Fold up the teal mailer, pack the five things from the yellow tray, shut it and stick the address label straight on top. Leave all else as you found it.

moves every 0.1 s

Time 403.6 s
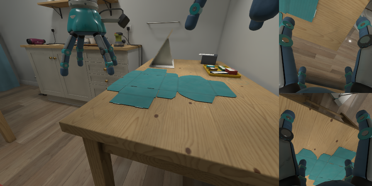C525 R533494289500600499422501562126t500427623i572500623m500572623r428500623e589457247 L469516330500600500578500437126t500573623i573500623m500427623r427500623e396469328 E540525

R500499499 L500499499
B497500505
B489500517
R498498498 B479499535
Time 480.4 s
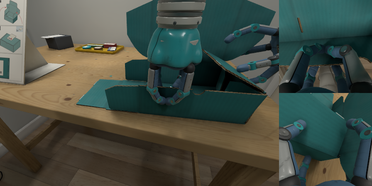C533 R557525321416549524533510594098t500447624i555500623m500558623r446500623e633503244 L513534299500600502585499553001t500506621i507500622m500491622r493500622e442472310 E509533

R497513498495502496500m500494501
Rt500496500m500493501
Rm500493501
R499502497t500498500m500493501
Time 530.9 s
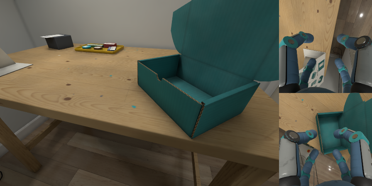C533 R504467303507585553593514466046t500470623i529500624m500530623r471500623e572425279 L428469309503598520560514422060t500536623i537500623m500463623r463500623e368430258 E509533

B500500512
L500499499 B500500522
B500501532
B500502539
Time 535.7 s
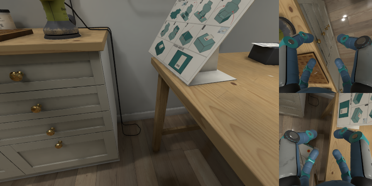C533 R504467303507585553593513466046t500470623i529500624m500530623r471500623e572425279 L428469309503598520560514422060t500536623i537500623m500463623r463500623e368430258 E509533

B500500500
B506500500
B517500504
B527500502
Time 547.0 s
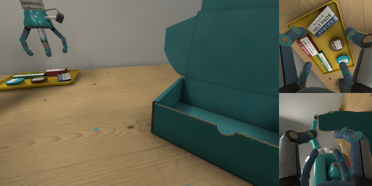C529 R590477290417511555465567435046t500470623i529500624m500530623r471500623e635484189 L413519368500600499561500421090t500552623i552500623m500448623r448500623e382446306 E532529

L478518537501474500500
L481520534501477500500
L484523528501481500500
L490524516501488500500
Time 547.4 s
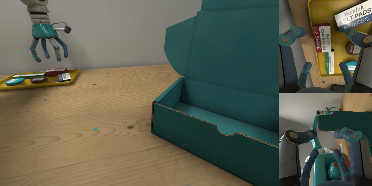C529 R590477290417511555465567435046t500470623i529500624m500530623r471500623e635484189 L404529383500600499584500446090t500552623i552500623m500448623r448500623e391449317 E532529

L496522505
L499512499
L500503499
hold
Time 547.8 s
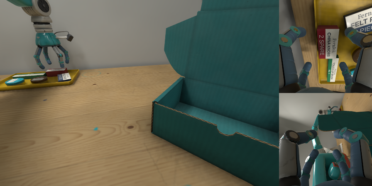C529 R590477290417511555465567435046t500470623i529500624m500530623r471500623e635484189 L403535384500600500587500450090t500552623i552500623m500448623r448500623e393452319 E532529

hold
L499500498t500494500i496500500m500504500r504500500
L498501496i495500500m500505500r505500500
L498503496500499500500i495500500m500505500r505500500
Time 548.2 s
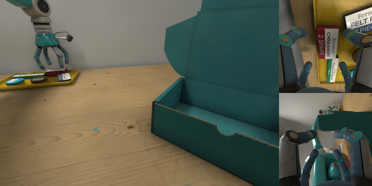C529 R590477290417511555465567435046t500470623i529500624m500530623r471500623e635484189 L403536384500600500586500450084t500548623i550500623m500451623r451500623e392452319 E532529

L498505497i495500500m500505500r505500500
L499510498i495500500m500505500r505500500
L500513499t500497500i495500500m500505500r505500500
L500510499t500496500i495500500m500505500r505500500
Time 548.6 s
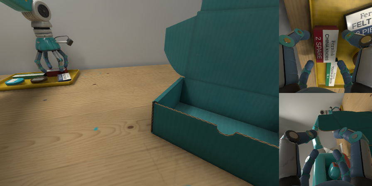C529 R590477290417511555465567435046t500470623i529500624m500530623r471500623e635484189 L403540383500600500587500450076t500546623i544500623m500456623r456500623e393453319 E532529

L500504499t500495500i495500500m500505500r505500500
L500501499t500495500i495500500m500505500r505500500
Lt500495500i495500500m500505500r505500500
Lt500495500i495500500m500505500r505500500
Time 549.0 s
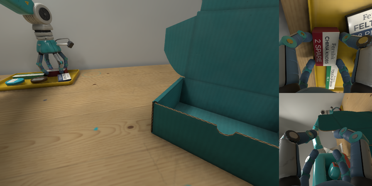C528 R590477290417511555465567435046t500470623i529500624m500530623r471500623e635484189 L403542383500600500587500450066t500540623i539500623m500460623r461500623e393454320 E532529

Lt500495500i499500500m500505500r505500500
Lt500498500m500501500r501500500
Lt500495499i490500498m500509498r509500498
Lt500489497i481500495m500519495r518500495
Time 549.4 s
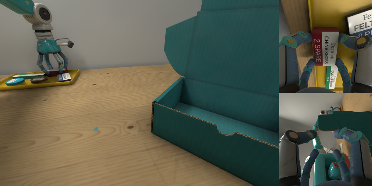C529 R590477290417511555465567435046t500470623i529500624m500530623r471500623e635484189 L403542383500600500587500450061t500537623i538500623m500462623r464500623e393454320 E532529

Lt500484495i474500492m500525492r524500492
L499499499
Lm500523493
L499490500i478500493
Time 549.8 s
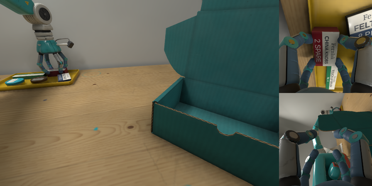C529 R590477290417511555465567435046t500470623i529500624m500530623r471500623e635484189 L403542383500600500587500450057t500535622i535500622m500464622r466500623e393454320 E532529

L499477500
L502462498
L506453495500501500500e492482488
L517460488500505500500
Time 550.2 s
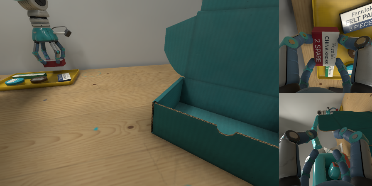C529 R590477290417511555465567435046t500470623i529500624m500530623r471500623e635484189 L404528382500600500587500450057t500535622i535500623m500464622r465500623e390449316 E532529

L532476479500510500500
L542489473499512501500
L545494471499513500500
L546495470500513500500
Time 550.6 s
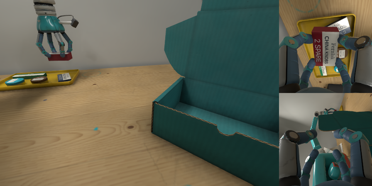C529 R590477290417511555465567435046t500470623i529500624m500530623r471500623e635484189 L420522372500600500577500436057t500535622i535500623m500464622r466500623e387445312 E532529

L546495470500513500500
L546495471500513500500e509492505
L546496471500513499500
L546495470500513499500
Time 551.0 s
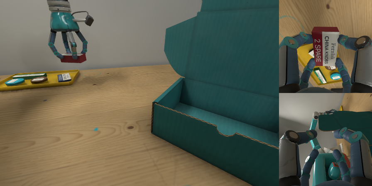C529 R590478290417511555465567435046t500470623i529500624m500530623r471500623e635484189 L440520360500600500563501423057t500535622i535500623m500464622r466500623e390443313 E532529

L546496470499513500500
L546495471499513500500
L546495470500513500500e526490513
L546495470500513499500e530488513
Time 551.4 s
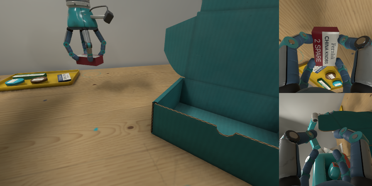C529 R590478290417511555465567435046t500470623i529500624m500530623r471500623e635484189 L460519348499600500547501412057t500535622i535500623m500464622r466500623e399440319 E532529

L546495470500513499500
L546495470500513499500
L546496470500513500500
L546496470499511500500e544491510
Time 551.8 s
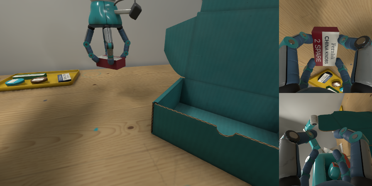C529 R590478290417511555465567435046t500470623i529500624m500530623r471500623e635484189 L480518335500600500529501404057t500535622i535500623m500464622r466500623e415436325 E532529

L546496470499508500500
L546496470500506499500
L546497470500504499500
L545498469e550495499
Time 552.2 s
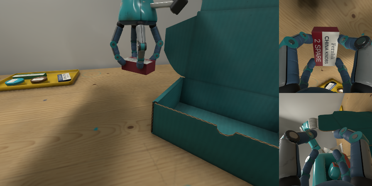C529 R590477290417511555465567435046t500470623i529500624m500530623r471500623e635484189 L500517323500600500520500402057t500535622i535500623m500464622r466500623e435433328 E532529

L545499469
L546498469
L545498469
L543503471
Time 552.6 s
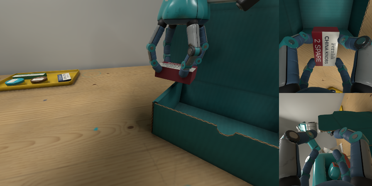C529 R590477290417511555465567435046t500470623i529500624m500530623r471500623e635484189 L520517310499600500519500402057t500535622i535500623m500464622r466500623e457433326 E532529

L539509473e545507487
L528521480e536511490
L513534491
L502542498
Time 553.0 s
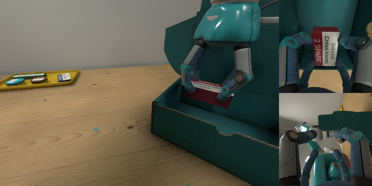C528 R590478290417511555465567435046t500470623i529500624m500530623r471500623e634484190 L533526303499600500520500402057t500535622i535500623m500464622r466500623e472438322 E532529

L499541500
L499533499
L500522499
L499512500
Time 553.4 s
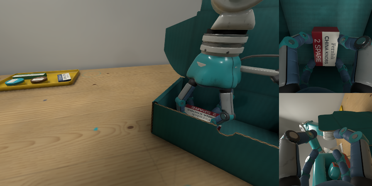C529 R590478290417511555465567435046t500470623i529500624m500530623r471500623e635484189 L533541302499600500520500402057t500535622i535500623m500464622r466500623e476447323 E532529

hold
hold
hold
Lt500490497i484500496m500516496r516500495
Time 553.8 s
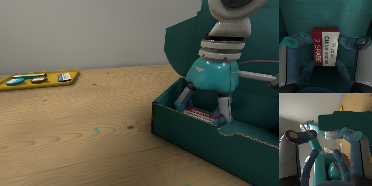C529 R590477290417511555465567435046t500470623i529500624m500530623r471500623e635484189 L532542303500600500520500402057t500535622i535500622m500464622r466500623e476448324 E532529

Lt500497499i495500499m500505499r505500499
Lt500501500i501500500m500499500r499500500
Lt500502500i502500500m500498500r498500500
Lt500503500i503500500m500497500r497500500
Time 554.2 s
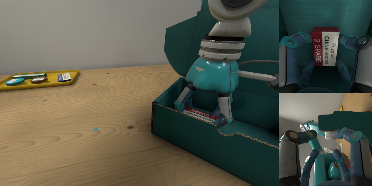C529 R590478290417511555465567435046t500470623i529500624m500530623r471500623e635484189 L532542303500600500519500402061t500537622i537500623m500462623r464500623e476448324 E532529

Lt500504500i504500500m500496500r495500500
Lt500514500i514500500m500486500r485500500
Lt500516500i517500500m500483500r482500500
Lt500512500i513500500m500488500r487500500
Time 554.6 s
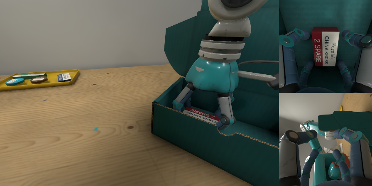C529 R590478290417511555465567435046t500470623i529500624m500530623r471500623e635484189 L532542303500600500519500402085t500549623i549500623m500451623r451500623e476448324 E532529

Li506500500r494500500
Lm500499500
hold
hold
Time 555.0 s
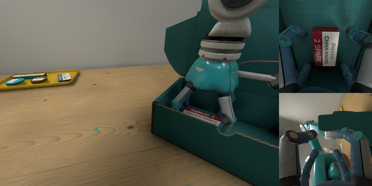C529 R590478290417511555465567435046t500470623i529500624m500530623r471500623e635484189 L532542303500600500519500402095t500554623i554500623m500446623r446500623e476448324 E532529

hold
hold
L500496499
L500491499
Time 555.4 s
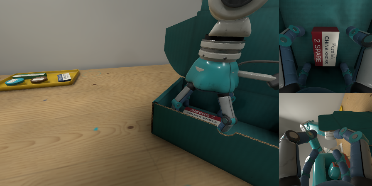C529 R590478290417511555465567435046t500470623i529500624m500530623r471500623e635484189 L532542302500600500520500402095t500554623i554500623m500446623r446500623e476447324 E532529

L500479499
L499466500e492479497
L496455502e485472497
L490453505
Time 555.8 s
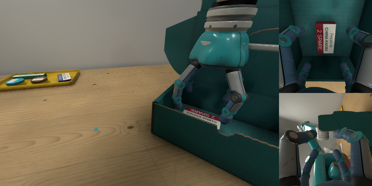C529 R590477290417511555465567435046t500470623i529500624m500530623r471500623e635484189 L532529303500600500520500402095t500554623i554500623m500446623r445500623e472439323 E532529

L474467515
L460484525
L453495530
L453499530e451497510
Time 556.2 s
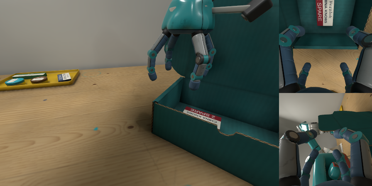C529 R590477290417511555465567435046t500470623i529500624m500530623r471500623e635484189 L518520312500600500520500402095t500554623i554500623m500446623r445500623e454434327 E532529

L453500529500497501500e452497506
L452500529501494501500e451501504
L451501528500490500500e449503501
L452501528500487500500e451503497
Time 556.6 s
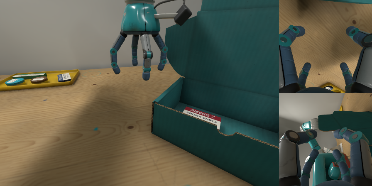C529 R590477290417511555465567435046t500470623i529500624m500530623r471500623e635484189 L497521324500600500528500404095t500554623i554500623m500446623r445500623e433434328 E532529

L452501528500484501500e454503494
L452502528500481501500
L452503528501480500500
L451503528501480500500
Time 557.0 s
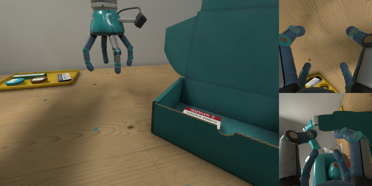C529 R590477290417511555465567435046t500470623i529500624m500530623r471500623e635484189 L476522336500600500552500415095t500554623i554500623m500446623r445500623e412436324 E532529

L451502527500480501500
L452503527500479501500e466506485
L452503527500480500500e469506484
L452502527501480500500e473508485
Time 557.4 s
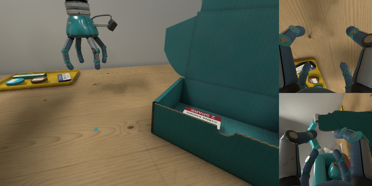C529 R590477290417511555465567435046t500470623i529500624m500530623r471500623e635484189 L456524348500600500575500434095t500554623i554500623m500446623r445500623e397440318 E532529

L452503527500480501500e474512486
L452502528500480501500
L452502528500480500500
L453503527501480500500
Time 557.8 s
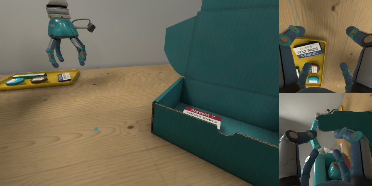C529 R590477290417511555465567435046t500470623i529500624m500530623r471500623e635484189 L435525360500600499591500459095t500554623i554500623m500446623r445500623e388444312 E532529

L454507525501481500500
L460511522500483500500
L476519514500490500500
L491522505
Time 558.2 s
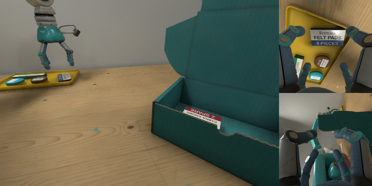C529 R590477290417511555465567435046t500470623i529500624m500530623r471500623e635484189 L419531369500600499598499482095t500554623i554500623m500446623r445500623e386447312 E532529

L499514500
L500504500
hold
hold
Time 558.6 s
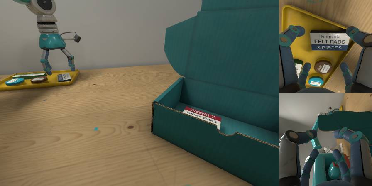C528 R590477290417511555465567435046t500470623i529500624m500530623r471500623e635484189 L419535369500600500598500482095t500554623i554500623m500446623r445500623e387448313 E532529

L495500493498500504500
L490502488495500508500
L486504485494500510500
L486505484494500510500
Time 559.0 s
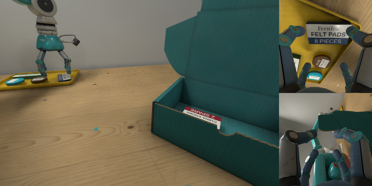C529 R590477290417511555465567435046t500470623i529500624m500530623r471500623e635484189 L415537365491599494598508481095t500554623i554500623m500446623r445500623e387448313 E532529

L490507488495500507500
L495508494
L496506498499500501500
L494503500
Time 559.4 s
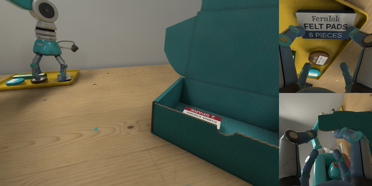C528 R590477290417511555465567435046t500470623i529500624m500530623r471500623e635484190 L412539362485598490597513481095t500554623i554500623m500446623r445500623e388449314 E532529

L491503500
L489502500
L489502500t500499501
L489502500i500500501
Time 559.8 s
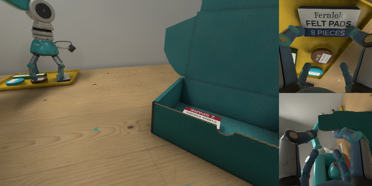C528 R590477290417511555465567435046t500470623i529500624m500530623r471500623e635484190 L409540362485598490597513481096t500555623i554500623m500446623r445500623e387449313 E532529

L489502500
L489501501
L493495501t500495501
L499489502501500500500
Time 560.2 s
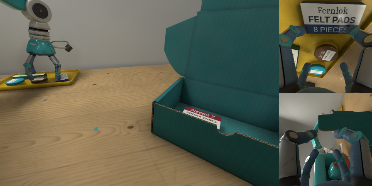C529 R590477290417511555465567435046t500470623i529500624m500530623r471500623e635484189 L405539362485598489597513481096t500555623i555500623m500446623r445500623e386449312 E532529

L510487507505500495500t500498500
L517490511507500491500
L517494512507500490500t500501499
L514496510505500492500
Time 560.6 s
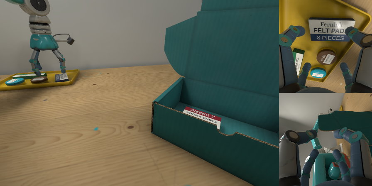C529 R590477290417511555465567435046t500470623i529500624m500530623r471500623e635484189 L411535367495600497598504481094t500553623i554500624m500446623r445500623e385449311 E532529

L508498505503500495500t500501500
hold
hold
L500498499
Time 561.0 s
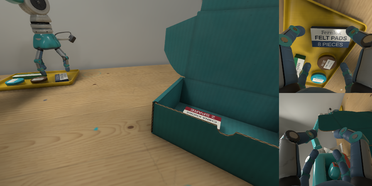C529 R590477290417511555465567435046t500470623i529500624m500530623r471500623e635484189 L414535368500600500598500482095t500554623i554500624m500446623r445500623e385449311 E532529

L500499499t500496500i497500500m500505500r504500500
L502502500t500495500i496500500m500506500r505500500
L504506500500501500500m500506500r505500500
L504509500500502500500i496500500m500506500r505500500
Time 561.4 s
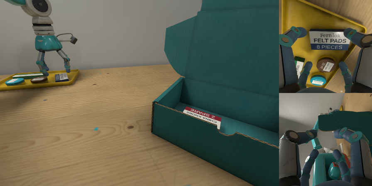C529 R590477290417511555465567435046t500470623i529500624m500530623r471500623e635484189 L415537368500600500598500481085t500550623i551500623m500451623r450500623e385449311 E532529

L504512500t500498500i496500500m500506500r505500500
L503514500i496500500m500505500r505500500
L501515500t500498500i496500500m500505500r505500500
L499510500t500497500i496500500m500505500r505500500
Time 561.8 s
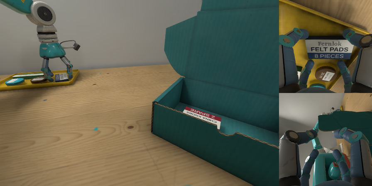C529 R590477290417511555465567435046t500470623i529500624m500530623r471500623e635484189 L416543369500600500598500480077t500548623i547500623m500457623r456500623e387451314 E532529

L499505499t500496500i495500500m500505500r505500500
L499501499t500495500i495500500m500505500r505500500
Lt500495500i495500500m500505500r505500500
Lt500495500i495500500m500505500r505500500
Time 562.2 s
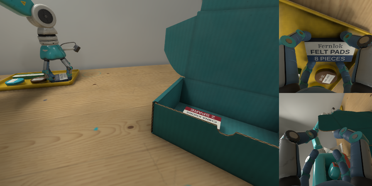C529 R590477290417511555465567435046t500470623i529500624m500530623r471500623e635484189 L416544369500600500598500480067t500542623i542500624m500462623r461500623e388451315 E532529

Lt500495500i499500500m500500501r505500500
Lt500500499m500499500r502500500
Lt500494499i490500498m500510498r509500498
Lt500488497i480500495m500520494r518500495
Lt500482496i474500493m500526492r524500492
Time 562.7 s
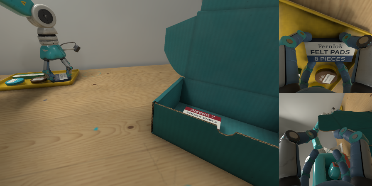C529 R590477290417511555465567435046t500470623i529500624m500530623r471500623e635484189 L416544369500600500598500480062t500540623i540500623m500464623r464500623e388451315 E532529

L500496500m500523492
L500485499
L500471499500501500500
L503458497500502500500m500522493
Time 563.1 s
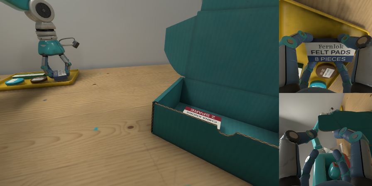C529 R590477290417511555465567435046t500470623i529500624m500530623r471500623e635484189 L416539369500600500598500479059t500538623i538500623m500465622r466500622e386450312 E532529

L510454494500504500500
L525466486500511500500
L540483478500518500500
L547492474500521500500
